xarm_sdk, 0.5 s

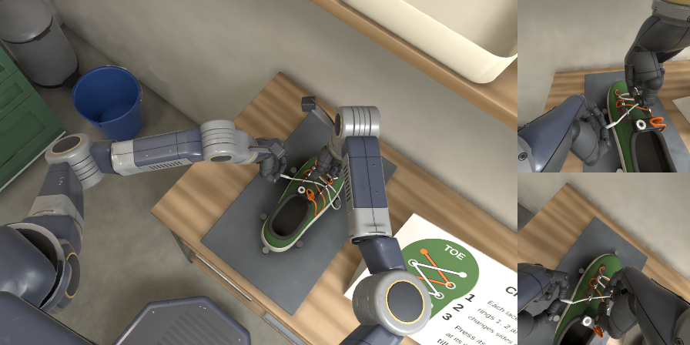R 575 4 139, -58 4 -82, 81 -4 -58, 5, tips 18 33 106, 18 62 108, 6 43 74, -10 40 66, -22 39 59. L 536 74 111, -11 -53 -84, -95 -19 24, 0, tips 17 -37 106, 19 -52 108, 7 -43 67, -10 -41 60, -22 -40 54. Base. Camera 197 -62 1011, 32 18 -93, 62 -78 6
right.set_servo_cartesian([575.2, 4.4, 139.3, -144.6, -0.3, 86.7])
right.set_gripper_position(41)
right.move_thumb(17.5, 32.9, 106.4)
right.move_index(18.0, 61.7, 108.1)
right.move_middle(6.1, 43.4, 74.0)
right.move_ring(-9.8, 40.2, 66.3)
right.move_little(-21.7, 39.1, 59.1)
left.set_servo_cartesian([536.4, 73.7, 110.8, 163.9, -29.1, -70.5])
left.set_gripper_position(0)
left.move_thumb(17.3, -36.7, 105.9)
left.move_index(19.3, -52.5, 108.1)
left.move_middle(6.7, -43.5, 67.0)
left.move_ring(-10.0, -41.5, 59.7)
left.move_little(-21.9, -40.2, 54.3)
base.move(0.0, 0.0, 0.0)

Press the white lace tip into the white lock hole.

right.set_servo_cartesian([560.6, -2.9, 166.8, -145.4, -1.3, 84.3])
right.set_gripper_position(43)
right.move_thumb(17.5, 32.4, 106.8)
right.move_index(17.9, 61.8, 108.2)
right.move_middle(5.8, 43.8, 73.6)
right.move_ring(-9.9, 40.3, 65.6)
right.move_little(-21.5, 39.1, 59.1)
left.set_servo_cartesian([475.5, 134.2, 182.3, 172.5, -13.2, -71.2])
left.move_thumb(18.2, -39.2, 105.1)
left.move_index(20.3, -49.0, 105.6)
left.move_middle(6.7, -43.6, 66.8)
left.move_ring(-10.1, -41.4, 59.0)
left.move_little(-21.2, -40.3, 53.7)
base.move(0.0, -0.1, 0.0)
